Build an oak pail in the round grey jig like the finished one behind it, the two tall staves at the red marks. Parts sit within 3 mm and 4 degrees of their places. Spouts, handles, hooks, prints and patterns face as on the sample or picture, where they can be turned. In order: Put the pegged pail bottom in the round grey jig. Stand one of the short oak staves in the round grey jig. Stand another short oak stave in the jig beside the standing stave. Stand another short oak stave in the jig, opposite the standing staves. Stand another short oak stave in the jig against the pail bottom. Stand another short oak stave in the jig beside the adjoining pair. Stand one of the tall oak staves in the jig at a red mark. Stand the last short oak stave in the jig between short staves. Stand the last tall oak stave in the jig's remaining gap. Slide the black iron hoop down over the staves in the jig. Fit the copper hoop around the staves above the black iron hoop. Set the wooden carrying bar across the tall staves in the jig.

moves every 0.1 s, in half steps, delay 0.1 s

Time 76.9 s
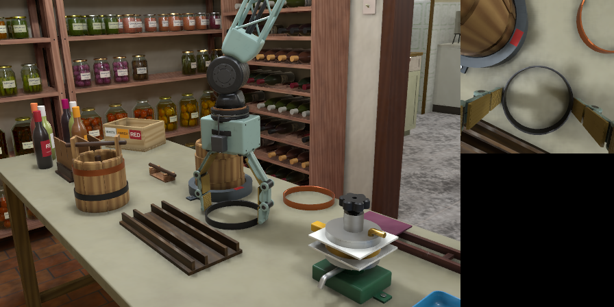C516 R503609503500600500585500447144e569427488

hold
R500498500
R500488500
R500470500
R500440500
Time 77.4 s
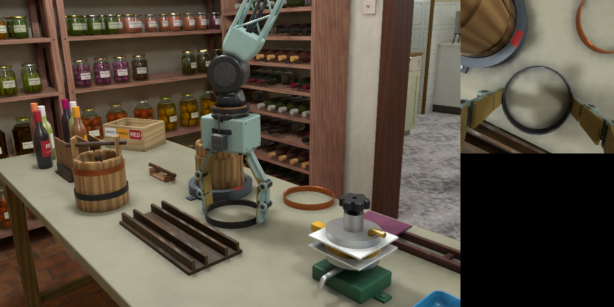C516 R504607503499600500585500447143e570426488

R498412500
R500390500
R500378502
R500372504500498496500
R499372512500494496500
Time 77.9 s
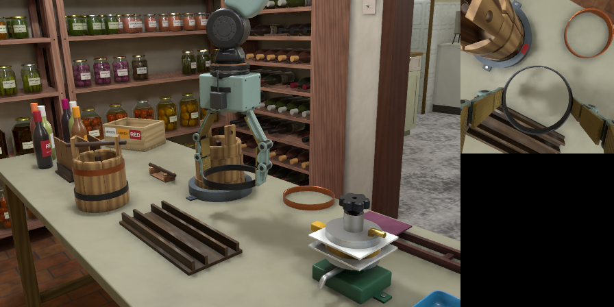C516 R504581503498600500585501447143e581411486

R493378530498488498500
R491386551498480498500
R485404577498470498500
R481426597500460498500
R478450612500454500500
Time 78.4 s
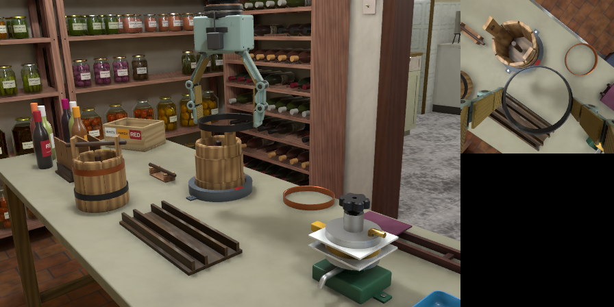C516 R501551516500600499593500464143e593398489

R475468622502450500500
R477484624502450500500
R477502616504454502500
R484532587504466502500
R491556551504480502500
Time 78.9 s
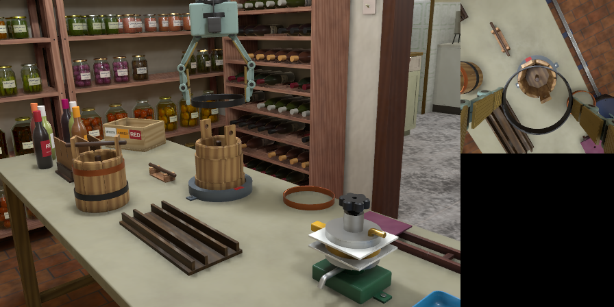C516 R495545546501600498600500508143e592405505

R494558524504490502500
R497540508
R500520500
R502510498502500500500
hold
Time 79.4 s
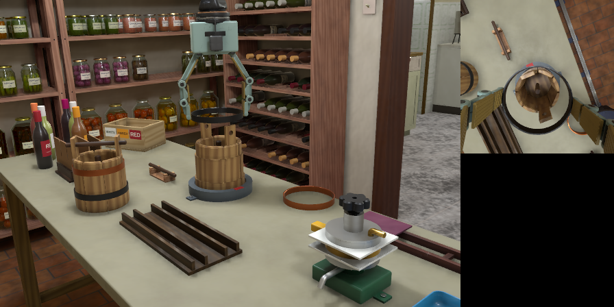C516 R495556551500600500599500514143e588411510

R500500500
R500502500
R500512500
R500528498498500500500
R498556498
